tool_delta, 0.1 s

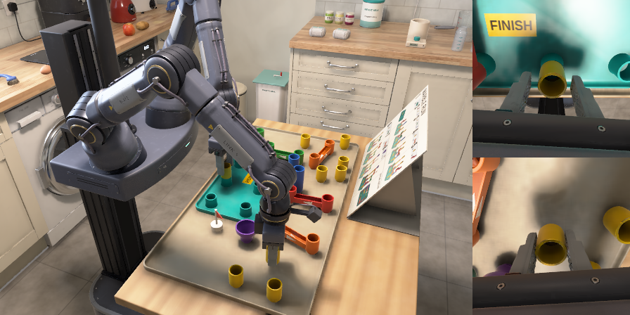R 74 710 657, -1 100 0, -14 0 -99, 33. L -47 685 998, 0 100 0, -46 0 -89, 49. Base. Camera 761, -1 55 84, 100 2 0

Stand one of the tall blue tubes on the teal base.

R485469467500500500468 L509495454500500503500 B500500500
